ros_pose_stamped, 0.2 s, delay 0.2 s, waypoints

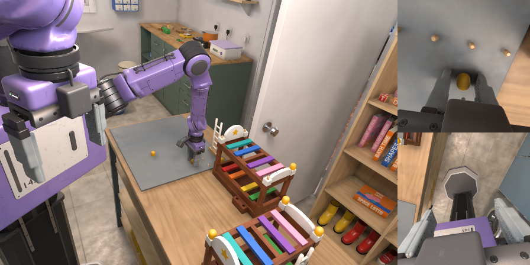R 348 -89 544, 0 0 -100, 0 -100 0, 94. L 216 578 23, 1 0 -100, 88 -48 1, 40. Base. Camera 644 -273 793, -37 76 -54, 87 49 10
right_pose: {position: {x: 0.3476, y: -0.0894, z: 0.5443}, orientation: {x: -1.000, y: 0.001, z: 0.000, w: 0.000}}
right_gripper: {position: 0.0940}
left_pose: {position: {x: 0.2161, y: 0.5783, z: 0.0234}, orientation: {x: 0.861, y: 0.508, z: 0.001, w: 0.003}}
left_gripper: {position: 0.0398}
base: {forward: 0.0000, left: 0.0000, turn_left: 0.000}

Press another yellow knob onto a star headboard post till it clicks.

right_pose: {position: {x: 0.3471, y: -0.0900, z: 0.5439}, orientation: {x: -1.000, y: 0.001, z: 0.000, w: 0.000}}
left_pose: {position: {x: 0.2170, y: 0.5779, z: 0.0242}, orientation: {x: 0.861, y: 0.508, z: 0.002, w: 0.003}}
left_gripper: {position: 0.0108}
base: {forward: -0.0001, left: 0.0000, turn_left: 0.000}
